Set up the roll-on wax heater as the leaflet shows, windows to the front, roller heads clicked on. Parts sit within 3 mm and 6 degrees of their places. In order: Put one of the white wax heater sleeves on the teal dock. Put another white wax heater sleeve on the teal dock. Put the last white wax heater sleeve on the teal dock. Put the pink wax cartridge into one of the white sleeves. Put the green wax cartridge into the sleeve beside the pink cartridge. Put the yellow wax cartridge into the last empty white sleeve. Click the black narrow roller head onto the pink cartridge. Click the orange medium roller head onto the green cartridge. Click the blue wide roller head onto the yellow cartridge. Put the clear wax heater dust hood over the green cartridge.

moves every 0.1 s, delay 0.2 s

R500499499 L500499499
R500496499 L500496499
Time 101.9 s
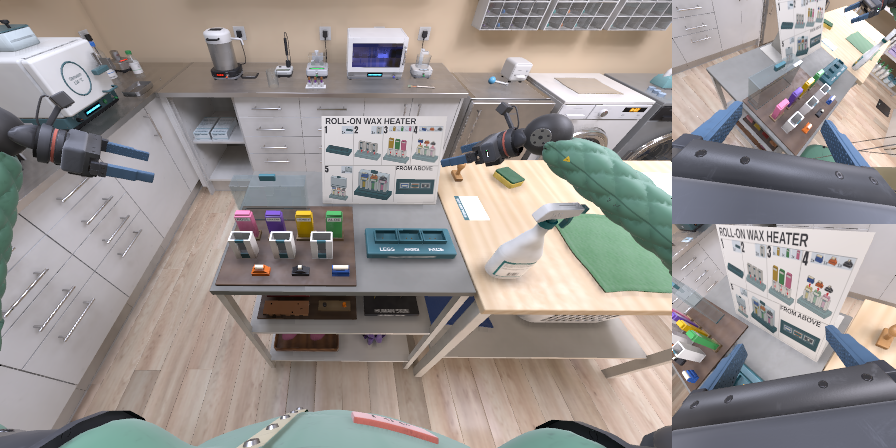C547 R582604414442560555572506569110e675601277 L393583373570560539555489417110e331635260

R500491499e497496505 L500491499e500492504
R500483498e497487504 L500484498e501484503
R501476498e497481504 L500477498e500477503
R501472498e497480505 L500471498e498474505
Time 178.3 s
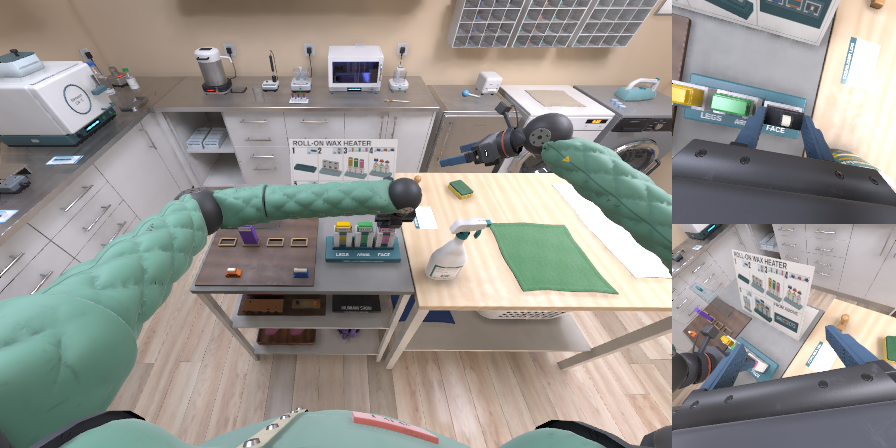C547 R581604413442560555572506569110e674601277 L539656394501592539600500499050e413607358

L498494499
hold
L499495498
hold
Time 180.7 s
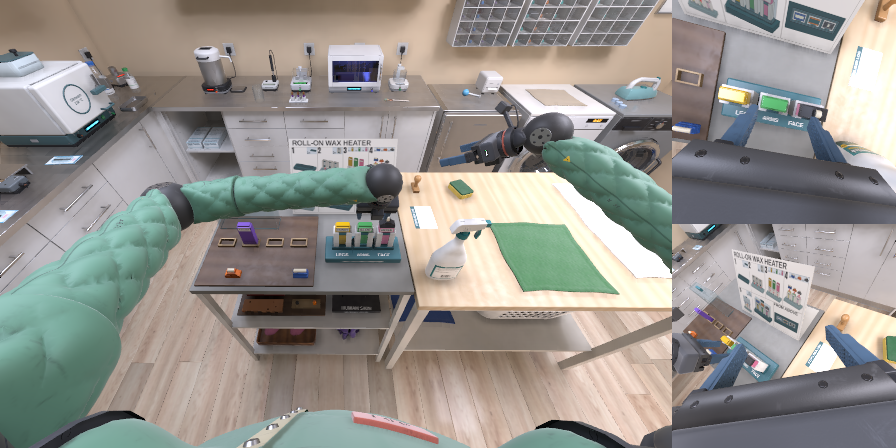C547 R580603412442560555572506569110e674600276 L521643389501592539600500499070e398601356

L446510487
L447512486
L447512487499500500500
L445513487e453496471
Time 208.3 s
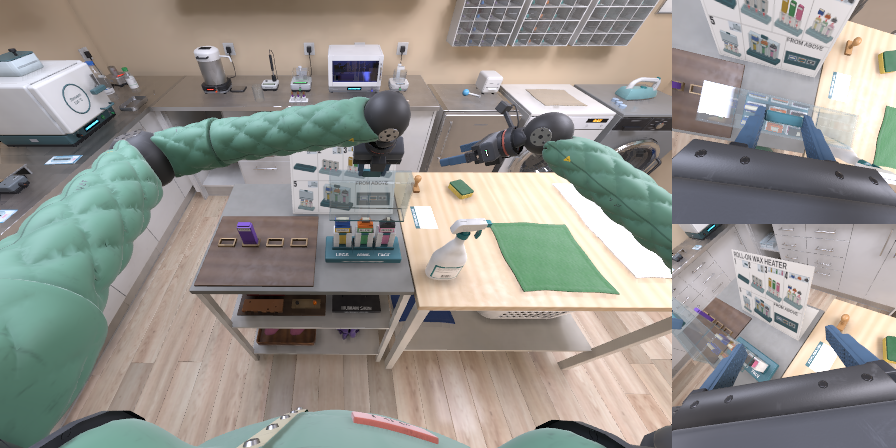C547 R580603412442560555572506569110e674600276 L520604393500590543600500498050e396574363

hold
L499505498
L498514498501499499500
L497526498
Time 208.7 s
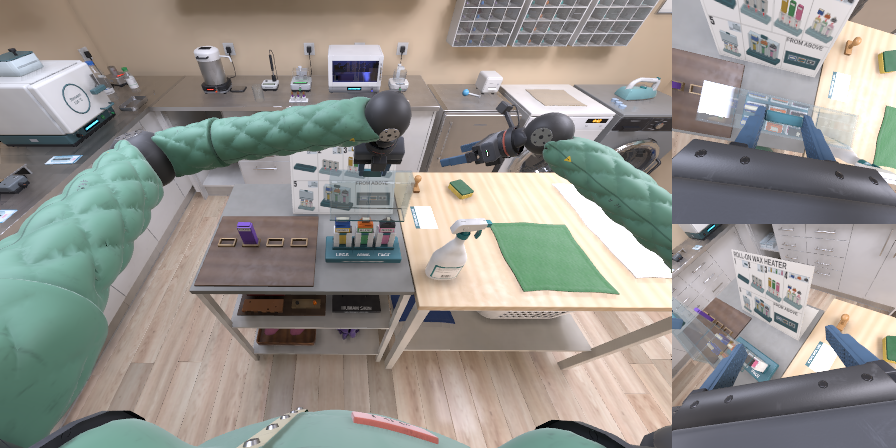C547 R581603412442560555572506569110e674600275 L521604393500590543600500498050e396574364

L498534498500499500500
L499539498e502521496
L499542498e503519496
L499542498
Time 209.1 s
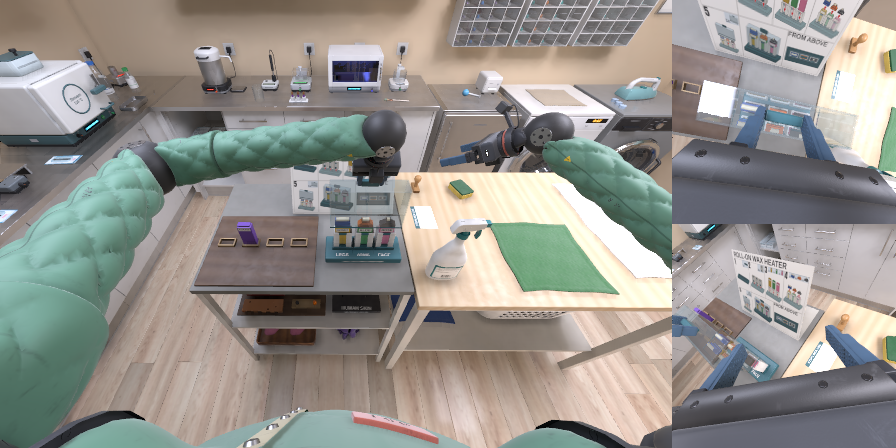C547 R581603412442560555572506569110e674600276 L520614393500590543600500499050e395580362

L499538498
L499530498
L498519499
L498508499
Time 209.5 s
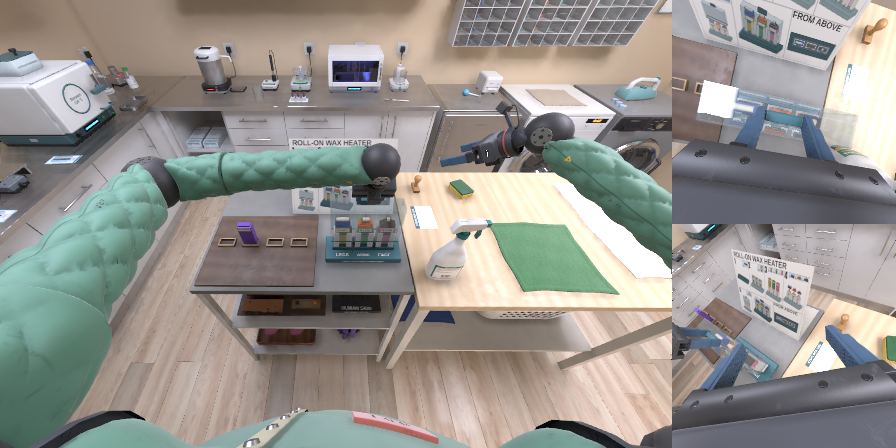C547 R581603412442560555572506569110e674600275 L521632393500590543600500500050e395588360

hold
hold
hold
hold
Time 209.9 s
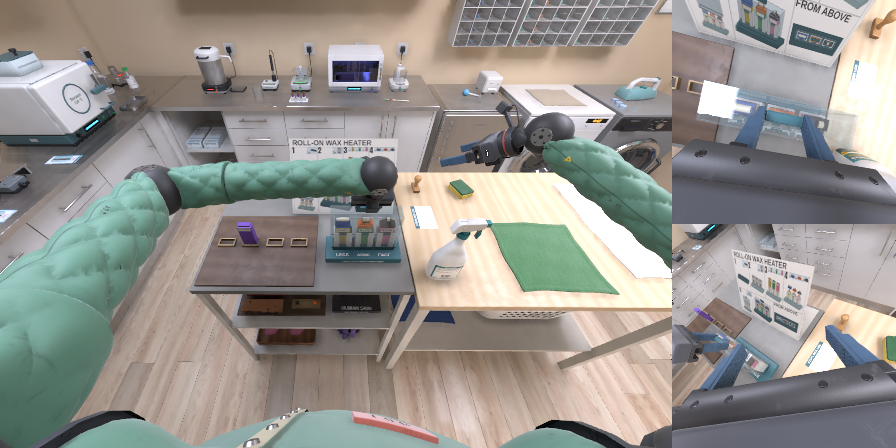C547 R581603412442560555572506569110e674600275 L521638393500590543600500500050e394591359

L499498498
L499500498
L499502498
L499503498
L499503498
L499503499
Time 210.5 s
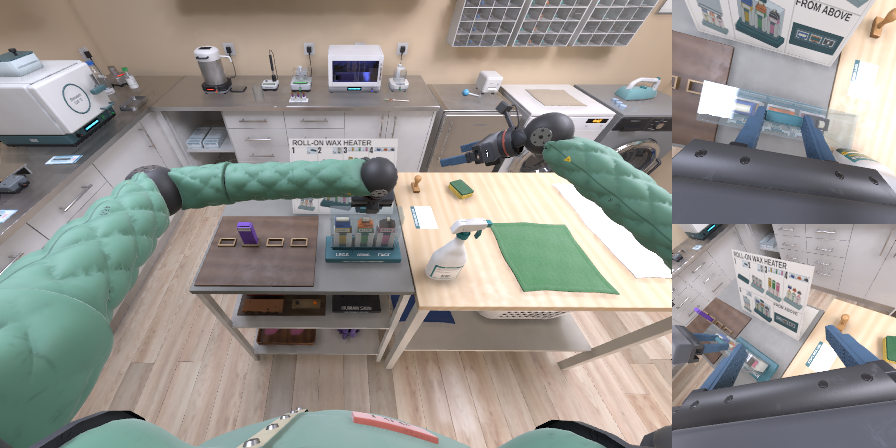C547 R581603412442560555572506569110e674600276 L521639393500590543600500500050e394592359

L499503499
L499504498
L499503498
L498503499
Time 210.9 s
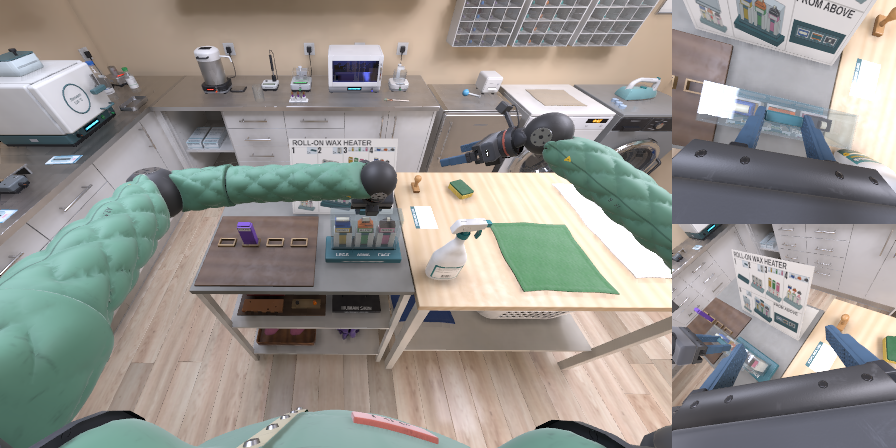C547 R581603412442560555572506569110e674600276 L521641393500590543600500500050e395593358

L498503499
hold
hold
L499498498500500500500
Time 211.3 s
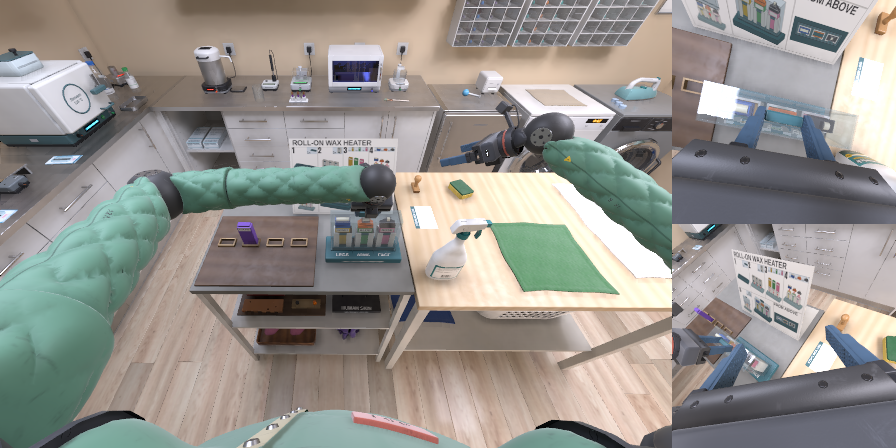C547 R581603412442560555572506569110e674600276 L520644393500590543600500500050e394594358

hold
L499499499500500500520
hold
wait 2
L499497499
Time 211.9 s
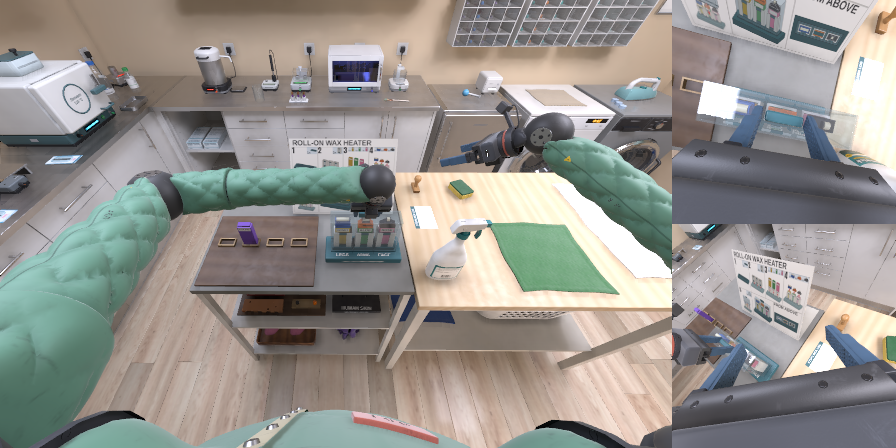C547 R581603412442560555572506569110e674600276 L520644393500590543600500500069e394594358

L499489499
L499477498
L499463494
L499453489e503478508
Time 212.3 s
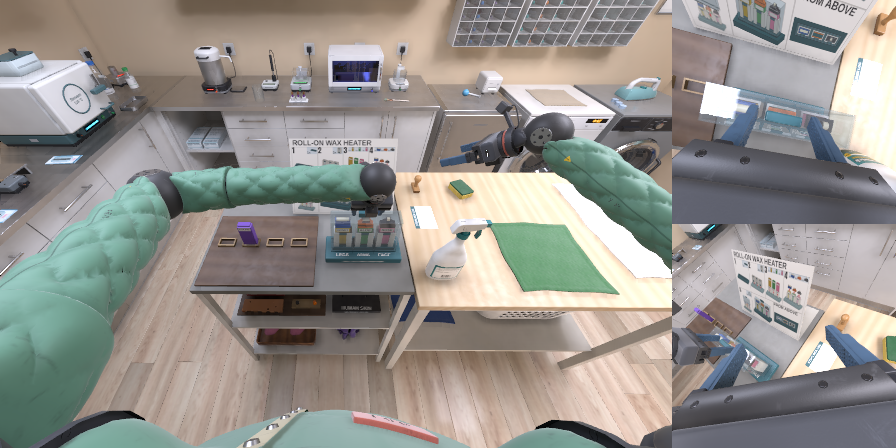C547 R581603412442560555572506569110e674600276 L521641393500590543600500500070e394594358

L499451484
L499456481
L499467484
L499477489
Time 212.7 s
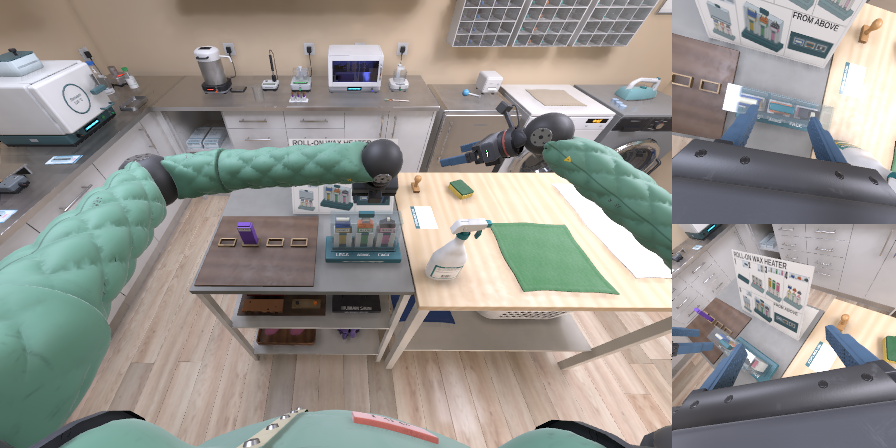C547 R581603412442560555572506569110e674600276 L520623389501590543600500500070e394585361

L499489494
L499495498
hold
hold
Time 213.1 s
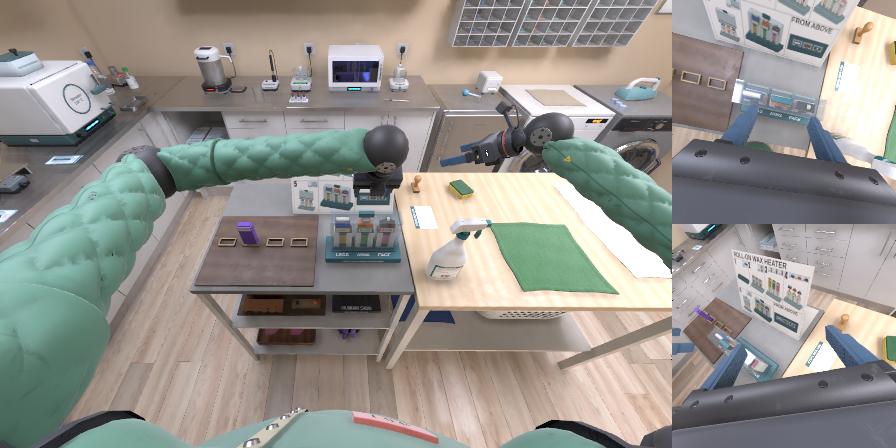C547 R581603413442560555572506569110e674600276 L520616385500590543600500500070e395581362

hold
hold
hold
hold
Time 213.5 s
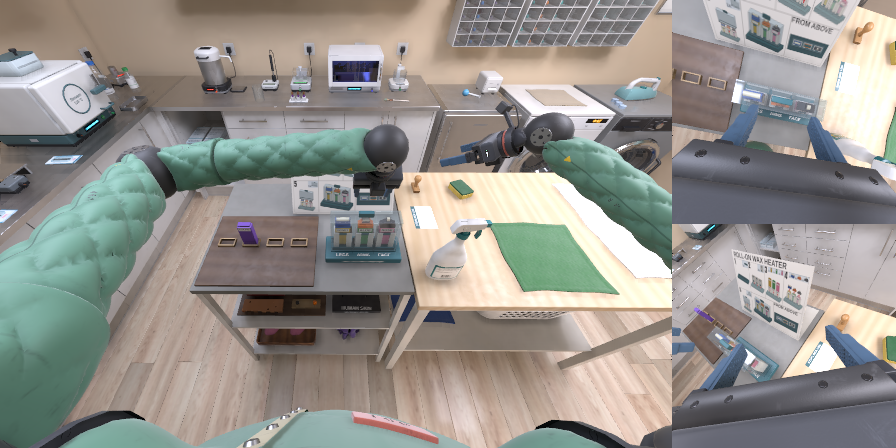C547 R581603412442560555572506569110e674600276 L520616385500590543600500500070e395581362

hold
hold
hold
hold
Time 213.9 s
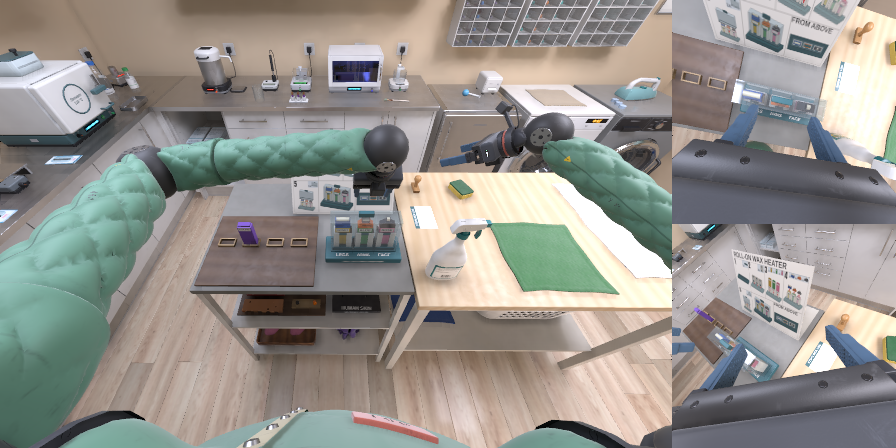C547 R581603412442560555572506569110e674600276 L520616385500590543600500500070e395581362

done
